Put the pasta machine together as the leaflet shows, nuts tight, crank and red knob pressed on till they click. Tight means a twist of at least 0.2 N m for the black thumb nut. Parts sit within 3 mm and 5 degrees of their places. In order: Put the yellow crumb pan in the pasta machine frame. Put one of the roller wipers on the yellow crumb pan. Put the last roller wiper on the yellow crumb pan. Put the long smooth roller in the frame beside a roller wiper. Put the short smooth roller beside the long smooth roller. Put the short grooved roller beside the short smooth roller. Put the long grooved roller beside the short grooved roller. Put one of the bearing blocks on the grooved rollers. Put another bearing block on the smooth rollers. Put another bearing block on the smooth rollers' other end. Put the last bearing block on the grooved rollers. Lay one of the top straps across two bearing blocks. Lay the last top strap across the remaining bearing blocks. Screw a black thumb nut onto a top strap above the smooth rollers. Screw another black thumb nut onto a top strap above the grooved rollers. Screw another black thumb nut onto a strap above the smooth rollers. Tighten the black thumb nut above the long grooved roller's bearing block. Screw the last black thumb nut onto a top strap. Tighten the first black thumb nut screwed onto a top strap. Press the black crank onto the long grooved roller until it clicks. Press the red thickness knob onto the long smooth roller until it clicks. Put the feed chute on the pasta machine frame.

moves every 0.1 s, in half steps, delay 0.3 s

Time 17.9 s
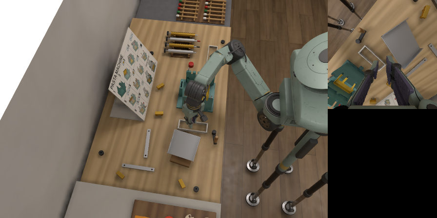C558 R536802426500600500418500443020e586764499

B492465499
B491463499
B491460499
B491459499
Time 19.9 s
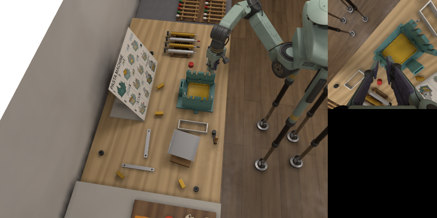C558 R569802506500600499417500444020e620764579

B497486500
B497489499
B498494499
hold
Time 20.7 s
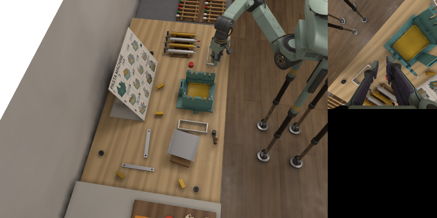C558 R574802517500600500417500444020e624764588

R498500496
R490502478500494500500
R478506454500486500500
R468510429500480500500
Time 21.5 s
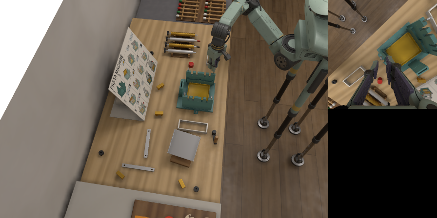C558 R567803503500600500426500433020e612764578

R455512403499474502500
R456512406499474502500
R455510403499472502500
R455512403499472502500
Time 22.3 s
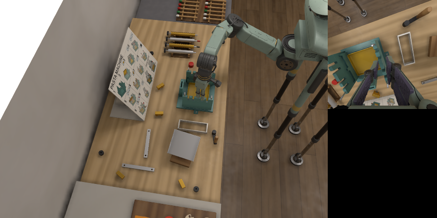C558 R548809461501600500459500409020e589768539

R480584455499476502500
R487580478499482502500
R493568491499488502500
R498538499
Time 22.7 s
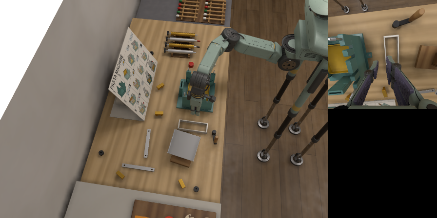C558 R542822447501600500477501403020e584777525

R500512500
hold
hold
hold
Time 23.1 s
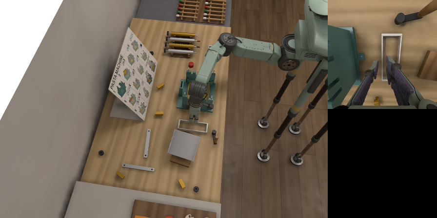C558 R541831446500600500482500402020e583781525

R500516500
R500532500
R500540500
R502536501
R502528501
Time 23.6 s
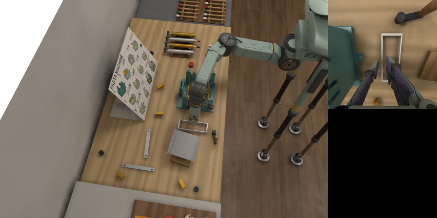C558 R541835446500600500482500402020e583783525

R500520500
R498510499
hold
hold
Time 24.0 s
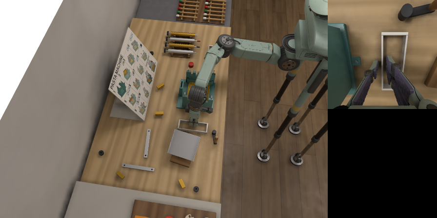C558 R541841446500600500482500402020e582786526

R500498500500500500480
hold
hold
hold
hold
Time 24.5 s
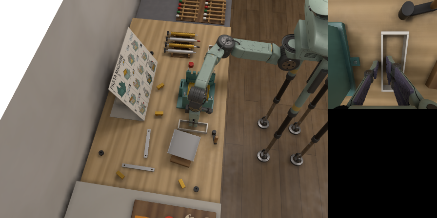C558 R541841446500600500482500402016e582786526

hold
hold
hold
hold
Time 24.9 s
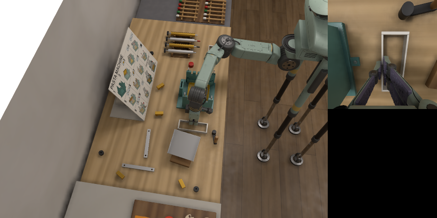C558 R541841446500600500482500402003e582786526

hold
R502472501500506500500
R501442503500516500500
R502414508500528500500
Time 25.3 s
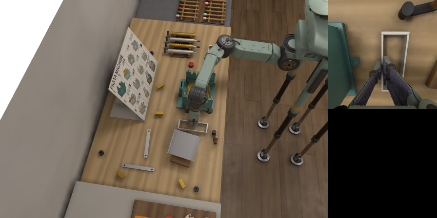C558 R541841446500600500482500402003e582786526

R503402514500538500500
R503396525500544500500
R504400535500546500500
R506404548500548500500
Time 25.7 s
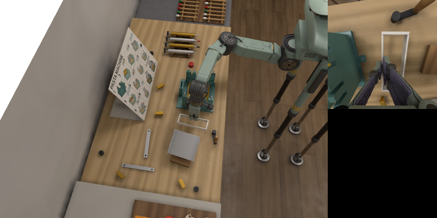C558 R542825447500600500463500407003e584777526

R509410559500550500500e528444535
R512422570501554498500e532448547
R511436579501560498500
R511460583499562497500
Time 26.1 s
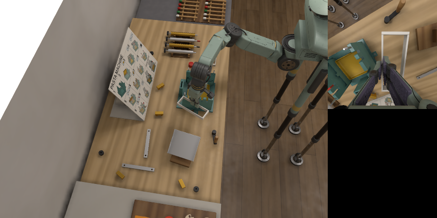C558 R543804457499600499433499426003e589766532

R513482587499566497500e521496573
R513508587501566498500e520512580
R513530580501564498500
R510556564500560500500
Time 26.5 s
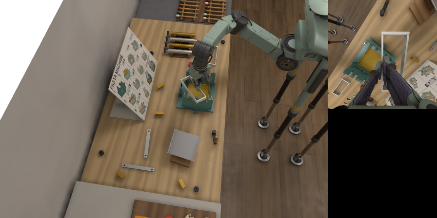C558 R546794475500600499407500464003e595760546

R508576549500552500500e512532558
R503574525501534498500e493550538
R500560507501518498500e489540519
R500534500500508500500
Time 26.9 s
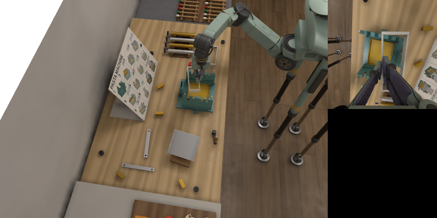C558 R548805489500600499400500508003e600764561

hold
R500500500
hold
hold
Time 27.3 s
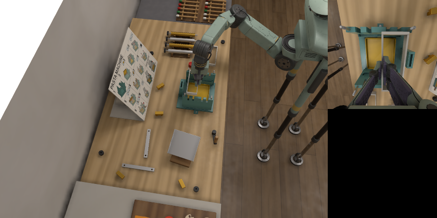C558 R548814490500600500401500517003e598769564

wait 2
R499502502
R497504501499500497500
R498510499
R500516500
R500524500
R500530500
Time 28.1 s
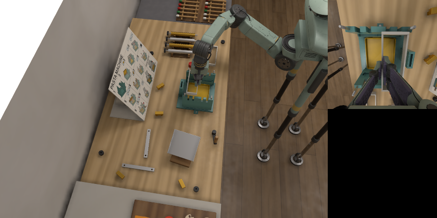C558 R548814490501600499401501516003e598770564

R500536500
R500538500
R500536500
R500530500
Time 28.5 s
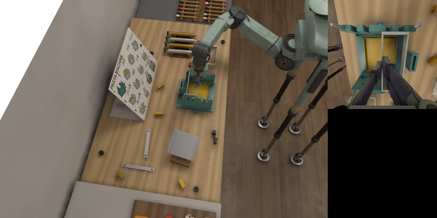C558 R548820490501600499401502516003e597773565

R500522500
R500514500
R500506500
hold
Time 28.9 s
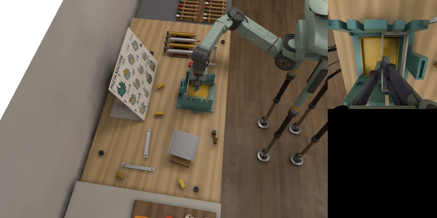C558 R548827490501600499401502516003e597776566

R500500500
hold
R500500500500500500510
R500500500500500500509
hold
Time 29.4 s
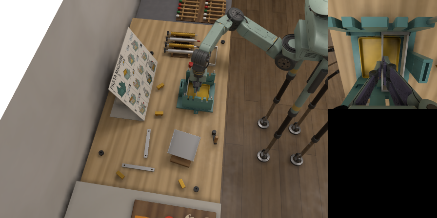C558 R548829490501600499401501516003e597776566

hold
hold
hold
R500478500
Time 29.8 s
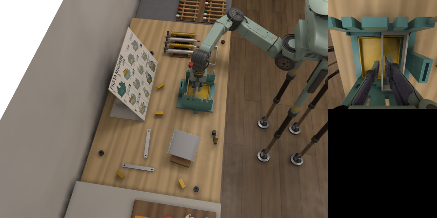C558 R548829490501600499401501516015e597776566

R501454503500500500505
R504432509
R508424521
R522430546500502500500
R534446572
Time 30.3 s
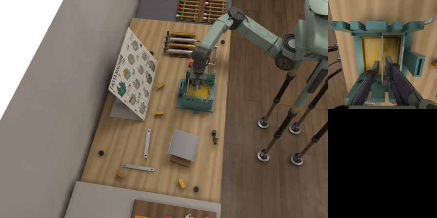C558 R548820491501600499401501516020e598772566

R543468588
R547486593500500500500
R548502594
R547512596
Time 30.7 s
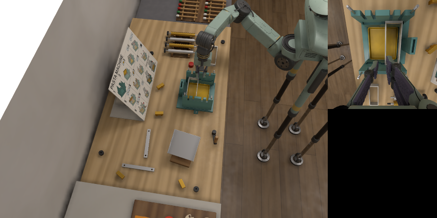C558 R555808505501600499402501517020e608767576

R546522595
R545528592
R545534592503502499500
R544538590
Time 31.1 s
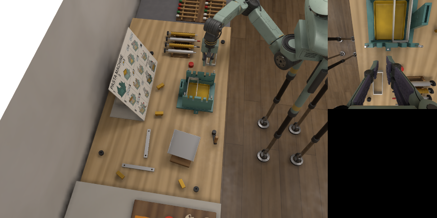C558 R565810526500600499402500517020e623771592

R544540590e594510542
R543540588e598504535
R542542586
R537544574500500500500
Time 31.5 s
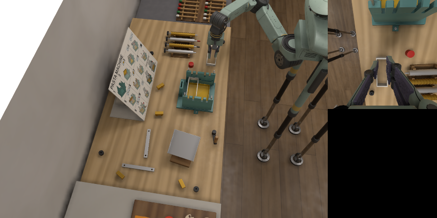C558 R575818545500600500402500518020e641777603

R526550550
R512548523
R503530507
hold
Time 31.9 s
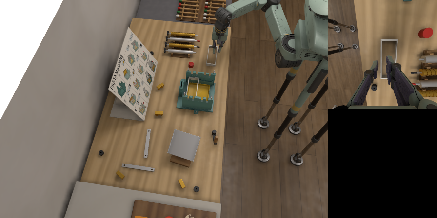C558 R582828561500600499402500518020e658783609

R500500500
hold
hold
R500516500
R500532500
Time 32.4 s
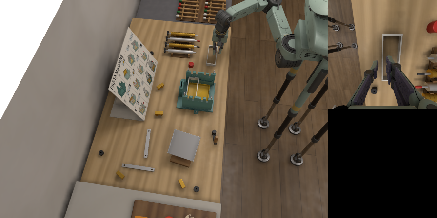C558 R583832562500600500402500518020e658785609

R500540500
R500536500
R500528500
R501518498
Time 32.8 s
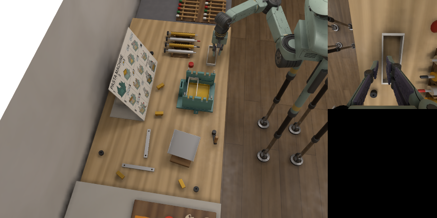C558 R583837562500600500402500518020e658788610

R500510500
hold
R500500500
R501498498500502500480
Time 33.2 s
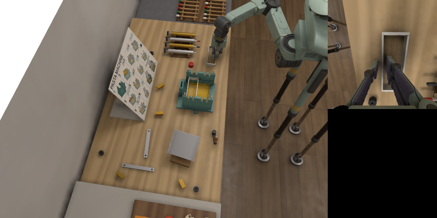C558 R583842562500600500402500518020e659790610

hold
R500500500500500500500
hold
hold
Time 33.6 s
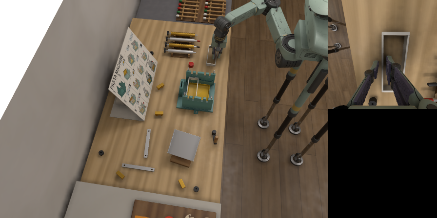C558 R583841562500600500402500519013e659790610

hold
hold
hold
hold
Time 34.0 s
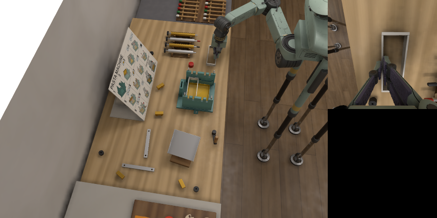C558 R583842562500600500402500519003e659790610

hold
R500472500
R499440497
R497418489
R495408481
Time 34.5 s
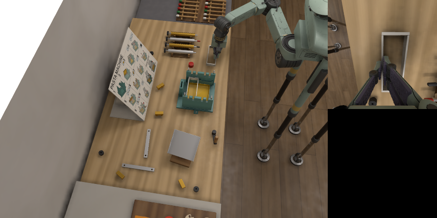C558 R583841562500600500402500519003e659789610

R493408465
R488412451500498500500
R484422434
R484434422
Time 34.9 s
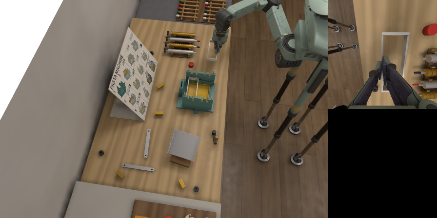C558 R582823559500600500402500519003e655779607

R481450414
R477458407
R477470402
R477474402
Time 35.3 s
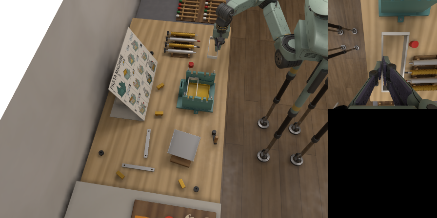C558 R579807544500600500402500518003e643768600

R477476402e420490450
R476478400e417496443
R476480400499498502500e426490437
R479482403e425500434
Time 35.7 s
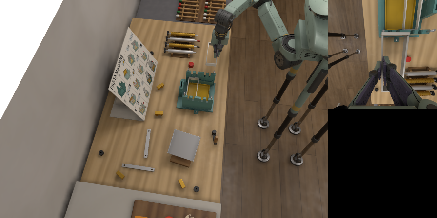C558 R574800523500600501402500518003e628761589

R477496402e426508432
R477520407
R482550429498498499500
R488572453
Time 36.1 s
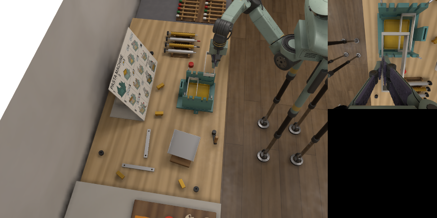C558 R569796501500600500401500517003e611761574

R495574478
R500562493499500502500
R500536500
hold
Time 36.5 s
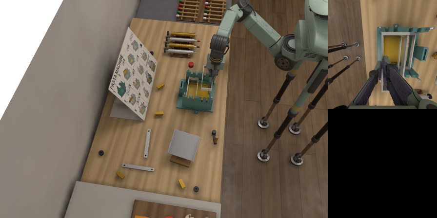C558 R566807488501600500401501516003e603765568

hold
hold
hold
hold
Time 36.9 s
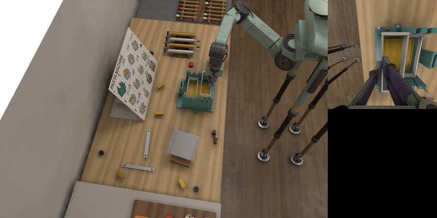C558 R566814487500600500401500516003e603767569

hold
R500502500
R500504500498500499500
R500510500
R500514500
R500524500
R500530500
R500536500
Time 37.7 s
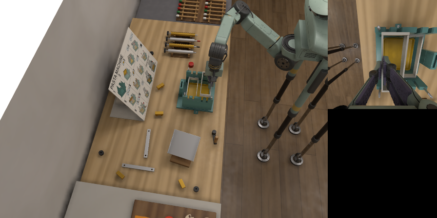C558 R566815487501600499401501516003e603768569

R500538500
R500536500
R500530500
R500522500
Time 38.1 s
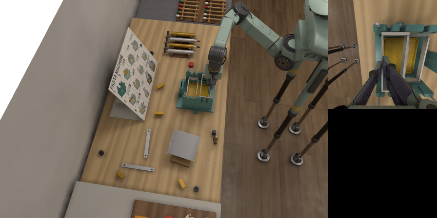C558 R566822487501600499401501516003e602771570

R500516500
hold
hold
hold
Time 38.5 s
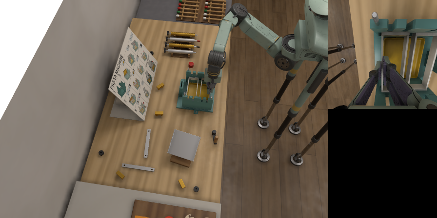C558 R566828487500600499401501516003e601773571

R500500500500500500510
R500500500501500498509
hold
hold
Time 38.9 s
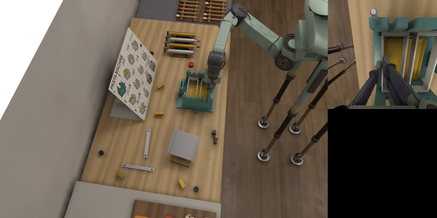C558 R566829487500600499401501516003e601773571

hold
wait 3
R500478500499502502500
R499456502500504500522
R497434512500512500500
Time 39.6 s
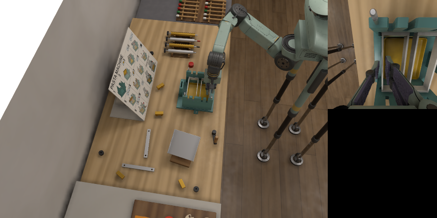C558 R566829487501600499401501516015e601773570

R492426525500520500500
R481432554500530500500
R474450575500534500500
R469466591500538500500
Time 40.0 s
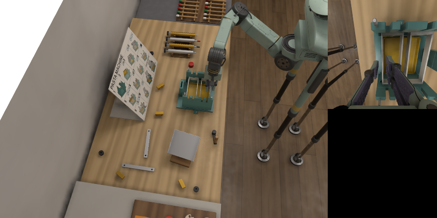C558 R565818489501600499403501523027e604767571

R469478594503538499500
R467488594503538499500
R466494596500538500500
R467498597500538500500
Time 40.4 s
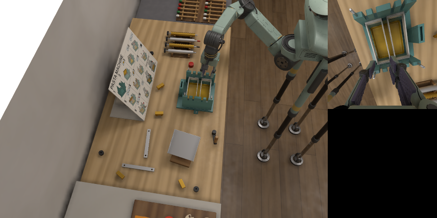C558 R559808506500600499412501547037e613764579

R469502594502536501500
R467508594503536499500
R467512594500536500500
R467516594502538501500
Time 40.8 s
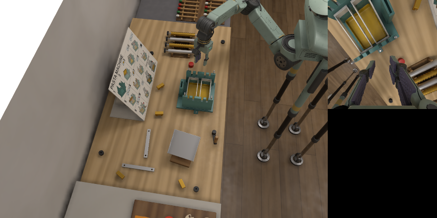C558 R552807526500600499428501570037e620764585

R467520594502538501500
R467522594502538501500
R468522593502536501500
R469522594502536501500
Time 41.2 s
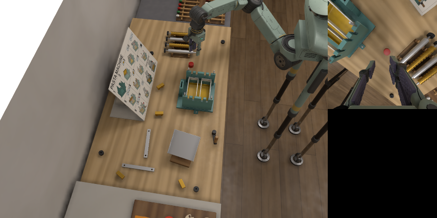C558 R545810547500600499451501587037e624766589

R468522595502538501500
R467522594502536501500
R467524594502536501500
R468526588502536501500
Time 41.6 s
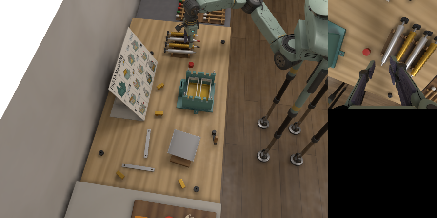C558 R538814567500600499477501597037e624770591

R470528580502534501500
R479538555502524501500
R491546527502512501500
R496532507
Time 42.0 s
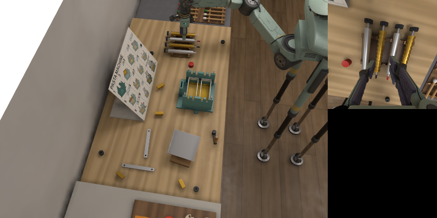C558 R531820588500600499504501600037e620774590

hold
hold
R500500500500500500500
hold
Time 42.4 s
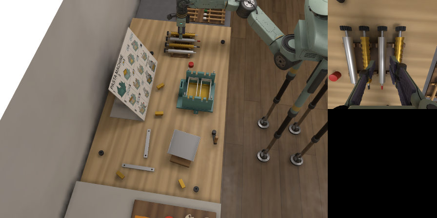C558 R529827593500600500513500599037e619777591

hold
hold
R498516499
R498532499
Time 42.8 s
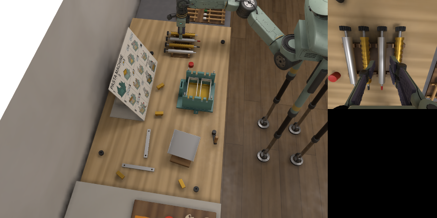C558 R529827593500600500513500599037e619777591

R500540500
R500534500
R500526500
R500520500
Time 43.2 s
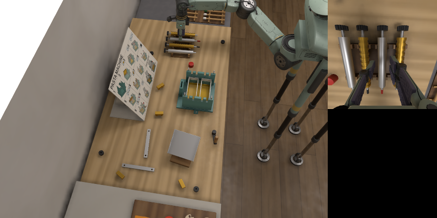C558 R529833593500600500513500599037e619780592

R500510500
hold
hold
R500500500500500500463
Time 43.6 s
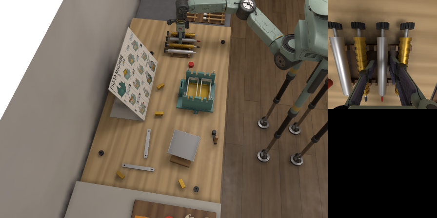C558 R529837593500600500513500599037e619782593

hold
hold
hold
hold
hold
